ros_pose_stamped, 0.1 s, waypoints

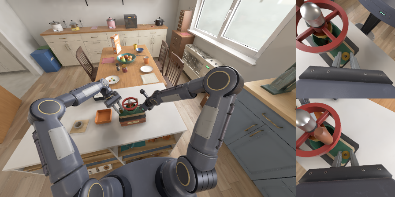R 510 -69 123, 42 36 -83, 66 -75 0, 25. L 513 88 124, -42 -36 -83, -66 75 0, 26. Base. Camera 51 -17 721, 66 -15 -73, -22 -98 0
right_pose: {position: {x: 0.5099, y: -0.0691, z: 0.1227}, orientation: {x: -0.895, y: -0.340, z: -0.270, w: 0.101}}
right_gripper: {position: 0.0245}
left_pose: {position: {x: 0.5127, y: 0.0882, z: 0.1242}, orientation: {x: 0.337, y: -0.895, z: 0.101, w: 0.273}}
left_gripper: {position: 0.0258}
base: {forward: 0.0000, left: 0.0000, turn_left: 0.000}

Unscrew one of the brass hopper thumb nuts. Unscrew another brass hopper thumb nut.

right_pose: {position: {x: 0.5105, y: -0.0686, z: 0.1219}, orientation: {x: -0.803, y: -0.521, z: -0.244, w: 0.158}}
right_gripper: {position: 0.0168}
left_pose: {position: {x: 0.5130, y: 0.0883, z: 0.1234}, orientation: {x: 0.520, y: -0.802, z: 0.157, w: 0.246}}
left_gripper: {position: 0.0172}
base: {forward: 0.0001, left: 0.0001, turn_left: 0.000}
